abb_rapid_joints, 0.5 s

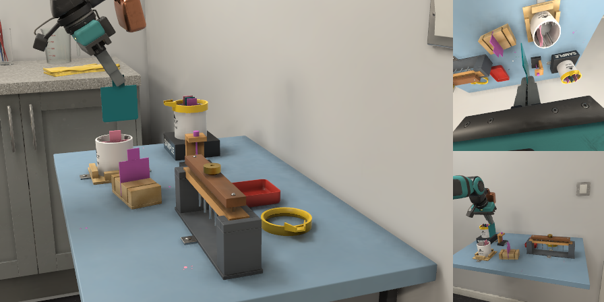R joints -11 -18 109 0 59 0, 572 101 1059, 49 9 -87, -20 98 0, 1. Camera 580 -1063 1238, 17 95 -28, 98 -18 -1
MoveAbsJ [-11.3,-17.9,109.0,-0.3,59.0,0.0], vmax, fine, tool0;
g_MoveTo 1.1;

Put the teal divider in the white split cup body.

MoveAbsJ [-21.5,-17.9,113.0,-7.3,55.9,15.1], vmax, fine, tool0;
g_MoveTo 0.1;
